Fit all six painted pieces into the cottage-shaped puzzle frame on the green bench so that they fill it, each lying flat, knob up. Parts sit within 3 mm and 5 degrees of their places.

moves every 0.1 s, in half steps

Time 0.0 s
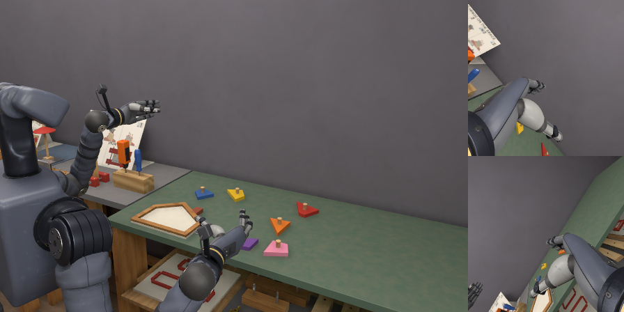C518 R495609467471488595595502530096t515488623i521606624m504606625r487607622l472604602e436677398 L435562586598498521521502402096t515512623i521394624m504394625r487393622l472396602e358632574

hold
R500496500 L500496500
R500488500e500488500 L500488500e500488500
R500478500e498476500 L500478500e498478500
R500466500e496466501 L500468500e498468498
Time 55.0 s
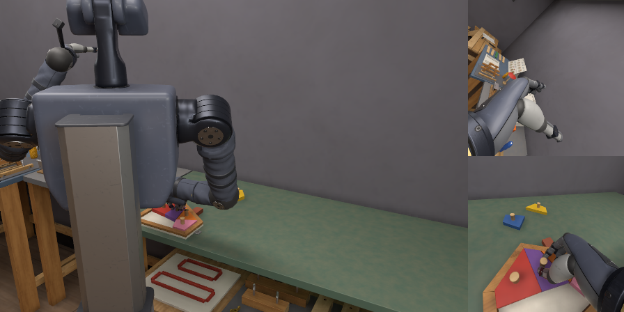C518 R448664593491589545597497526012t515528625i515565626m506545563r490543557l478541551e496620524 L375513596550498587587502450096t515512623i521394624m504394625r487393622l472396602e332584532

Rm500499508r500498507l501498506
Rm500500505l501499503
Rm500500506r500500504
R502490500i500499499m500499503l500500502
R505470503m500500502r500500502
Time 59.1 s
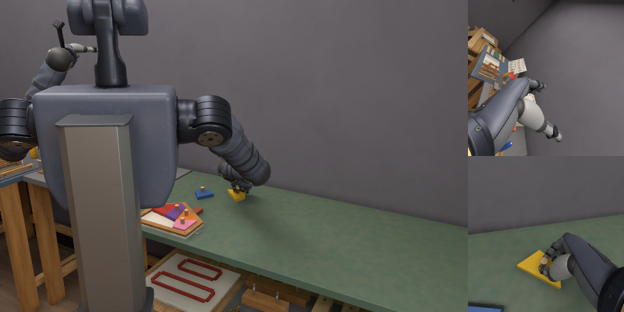C518 R509666641480586548590497544002t515535624i516560625m507544572r490540564l479539558e521603533 L375513596550498587587502450096t515512623i521394624m504394625r487393622l472396602e332584532

R497478496500498500500t501511497i502489497m500500497r500500497
R493458493t501511497m500500497r500500497l501501498
R480440481500494500500m500500497l500500498
R463432468500488500500m500500497r500500497l500500498e544484483
R446434453500484500500m500500497l500500498
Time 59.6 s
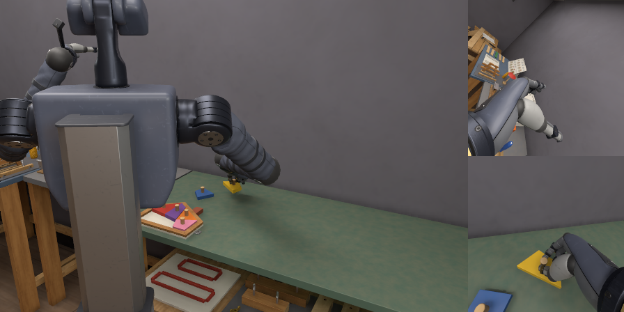C518 R503652636477585547587496549002t515535624i516560625m507544568r490540560l479540555e528601530 L375513596550498587587503450096t515512623i521394624m504394625r487393622l472396602e332584532

R434442442500480500500m500500497r500501497l500501498
R426456433500478500500
R421466432498476500500m500500497r500501498l500501498
R419476430498476500500e517500484
R417482431500476500500e512500488
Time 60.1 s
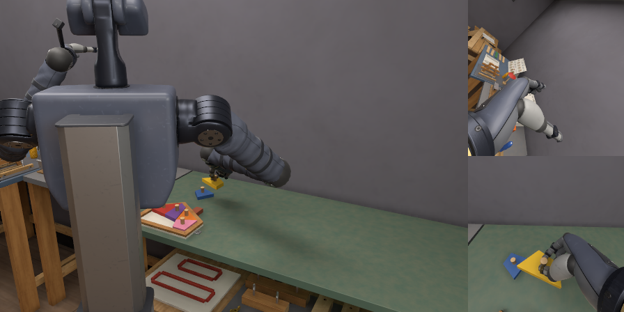C518 R483642618469586541575496566002t515535624i516560625m507544564r490541557l478541552e536601524 L375513596550498587587503450096t515512623i521394624m504394625r487393622l472396602e332584532

R416490427500474500500m500501499r500501499l500501499
R416496427498474500500
R417502429498476500500
R417506429500476502500r499501499e488518492
R417512429500474502500e486518492
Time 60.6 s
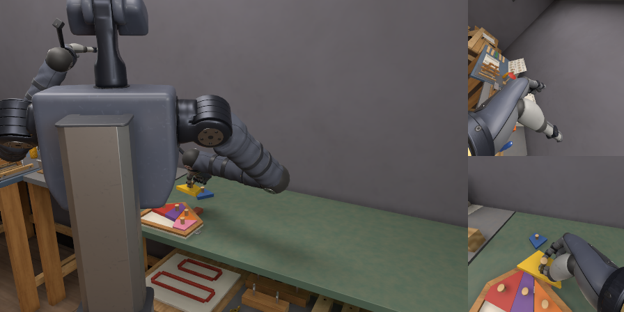C518 R460642598460586533558496581002t515535624i516560625m507545563r490542556l478542551e535604521 L375513596550498587587503450096t515512623i521394624m504394625r487393622l472396602e332584532

R419518430500476500500e480522492
R420526432500476500500e476526490
R424534433500476500500e473526489
R434544442498480500500e473526487
R446548453500484502500e475524485
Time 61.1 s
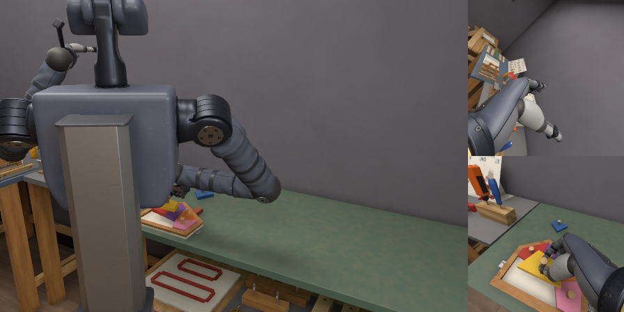C518 R439651580454586524541497591002t515535624i516560625m507545563r490542556l478542551e528611518 L375513596550498587587502450096t515512623i521394624m504394625r487393622l472396602e332584532

R466548470500490502500e483520485
R482540483500494500500e490514490
R495524493
hold
hold
hold
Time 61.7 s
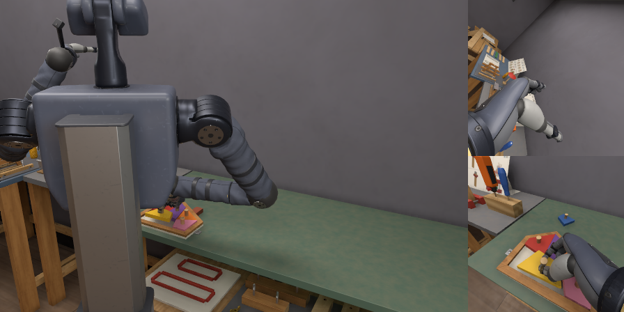C518 R436658577453586522537496593002t515535624i516560625m507545563r490542556l478542551e525614516 L375513596550498587587502450096t515512623i521394624m504394625r487393622l472396602e332584532

R498504502498504502500
R498510500499508504500
R498516498
R500518500500502500500
R500518500
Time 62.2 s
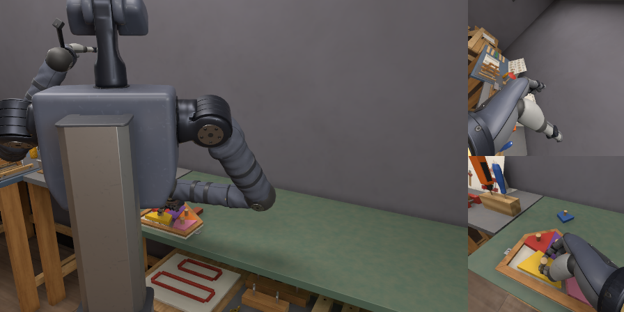C518 R435661577453585523541498591002t515535624i516560625m507545563r490542556l478542551e524616514 L375513596550498587587502450096t515512623i521394624m504394625r487393622l472396602e332584532

R502516498t502511496r500501500
R511510492
R520506486
R520504486
R512502489
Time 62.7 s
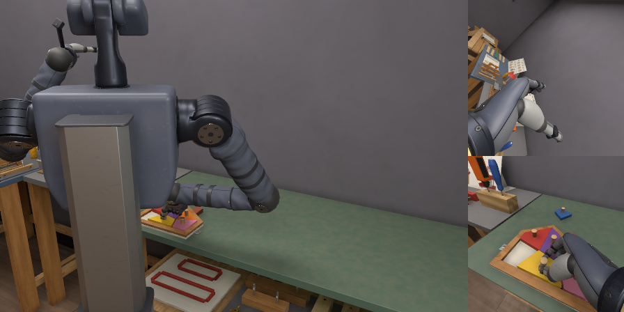C518 R439664575453585523541498591002t515535624i516560625m507545563r490543556l478542551e526616512 L375513596550498587587503450096t515512623i521394624m504394625r487393622l472396602e332584532

hold
R502500500
hold
hold
R502502500t502508498i501492497
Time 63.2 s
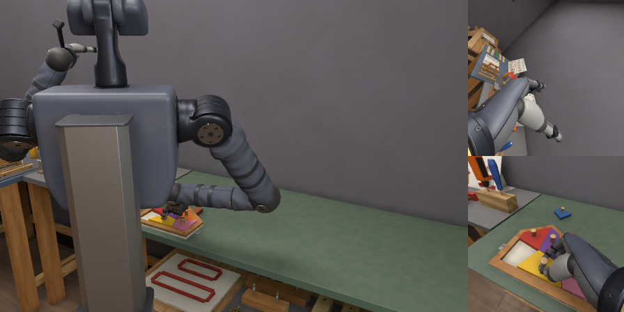C518 R439664575453585523541498591002t515535624i516560625m507545563r490543556l478542551e527616511 L375513596550498587587502450096t515512623i521394624m504394625r487393622l472396602e332584532

Rt500503499i500497499
Rt500499500i500501500
R500500500t500498500i500502500
Rt500497500i500503500
Rt500496500i500504500
Rt500490500i500509500m500500502r500498503l501498502
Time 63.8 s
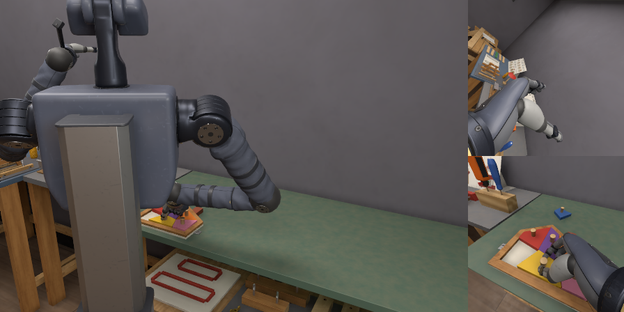C518 R439664575453585523541498591008t515532624i516564625m507545563r490543556l478542551e527616511 L375513596550498587587502450096t515512623i521394624m504394625r487393622l472396602e332584532

Rt500491500i499508500m500498507r500499503l500499503
Rt500493500m500499509r500498506l501498506
Rr500500504l500499503
R500490500m499500505l501498503
R501472504r500500502l501499503e504490511
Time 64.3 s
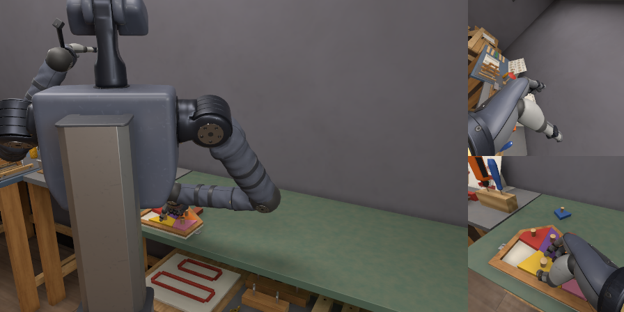C518 R439663575453585523541498591020t515522624i515572625m507543572r490541562l478539556e527616511 L375513596550498587587502450096t515512623i521394624m504394625r487393622l472396602e332584532

R507452515500502500500r500500502e508484521
R515440534500506500500r500500502e509480527
R523442555500508500500r500500502e506478531
R533454577500510500500m500501500e505476534
R540472590500514500500r500499501e501476535
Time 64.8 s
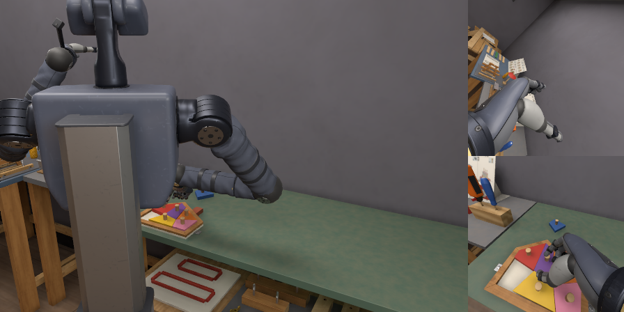C518 R444650586454585526546497589020t515522624i515572625m506543574r490541565l479539559e529610518 L375513596550498587587502450096t515512623i521394624m504394625r487393622l472396602e332584532

R543486596500514498500r500499501
R543494596500514498500
R543500596500514500500
R541506596502514500500e482486532
R541508596502514500500e476486535
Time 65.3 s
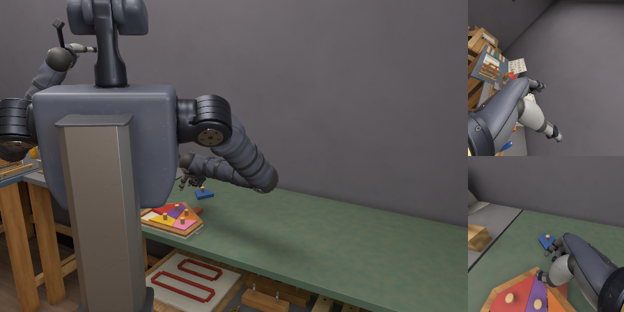C518 R456649612459585531557497582021t515522624i515572625m506544574r490540566l479539559e526606527 L375513596550498587587502450096t515512623i521394624m504394625r487393622l472396602e332584532

R543512596500514500500e470488536
R543518594500516498500e464488536
R540522590502514498500e458490537
R534524581502512500500e456490533
R529528564500510500500e459492528
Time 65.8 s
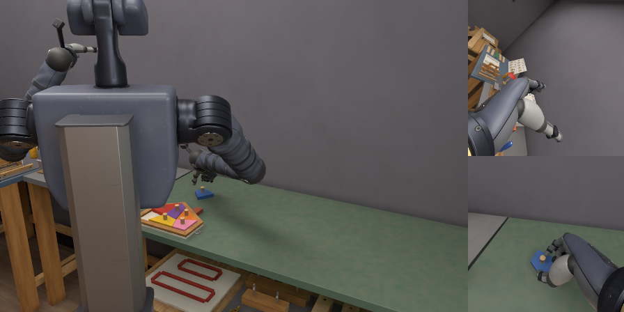C518 R467654637463586536567497574021t515522624i515572625m506544574r490540566l479539559e516603537 L375513596550499587587502450096t515512623i521394624m504394625r487393622l472396602e332584532

R518530541500508498500
R510526522
R504514509502502500500
hold
R500500498
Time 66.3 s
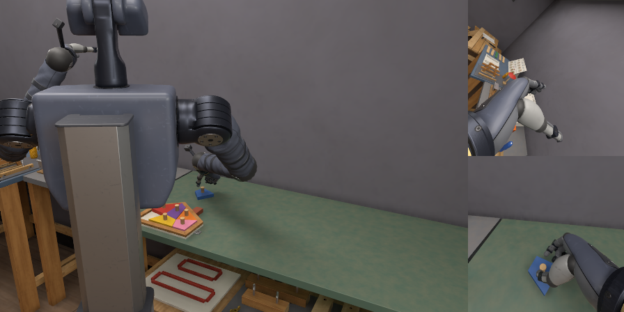C518 R470659644465586538569497572021t515522624i515572625m506544574r490540566l479539559e511602540 L375513596550498587587502450096t515512623i521394624m504394625r487393622l472396602e332584532

hold
R500504498t500504500i500495500
R500516498
R500524498t500504500i500495500
R500526500t500504500i500495500
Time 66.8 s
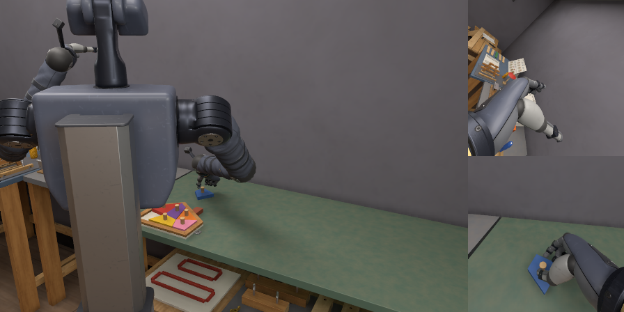C518 R470662644465586538569497572015t515526624i515568625m506544574r490540566l479539559e509603539 L375513596550498587587502450096t515512623i521394624m504394625r487393622l472396602e332584532

R500522500i500495500
R500518500t500504500i500495500
R500512500t500504500i500495500
Ri500495500
Rt499504500i500494500
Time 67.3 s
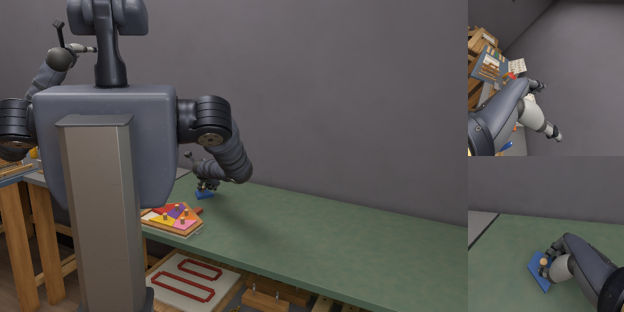C518 R470666644465586538569497572006t515531624i516560626m506544574r490540566l479539559e507604539 L375513596550498587587502450096t515512623i521394624m504394625r487393622l472396602e332584532

Rt500504500i501494500
Rt500501500i501498499
Rt500505498i501494497m500500499r500500499
Rt501509497i502490496m500500497r500500497l500501498
Rt501512496i501489496l501500497
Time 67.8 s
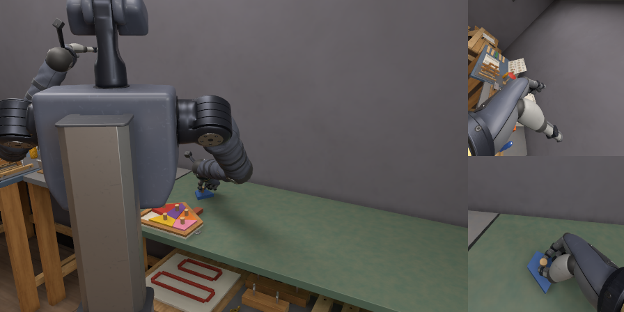C518 R470666644465586538569497572004t515532624i516558625m506544573r490540565l479539559e507604539 L375513596550498587587502450096t515512623i521394624m504394625r487393622l472396602e332584532

Rm500500497r500500497l501500497
R500490498500498500500m500500497r500500497l501500497
R497468494500494500500m500500497
R489448486500486500500m500500497r500500497l500500498
R476436470500470500500m500500497r500501497l500500498e562478492
